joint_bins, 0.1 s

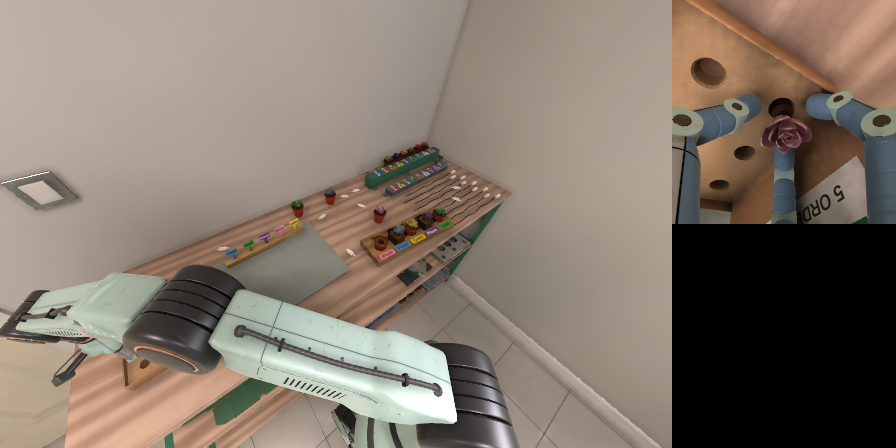R joints -47 60 50 -15 59 45, 487 503 895, 18 1 -98, 97 16 17, 41, tips 0 -28 147, 24 14 147, -25 15 146. Torso joints 283. Base. Head -33 46. Camera 39 166 1535, 58 -38 -72, -55 -84 0

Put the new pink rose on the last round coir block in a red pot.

128 128 128 128 128 128 60 128 134 128 124 125 128 131 126 128 128 128 128 128 128 128
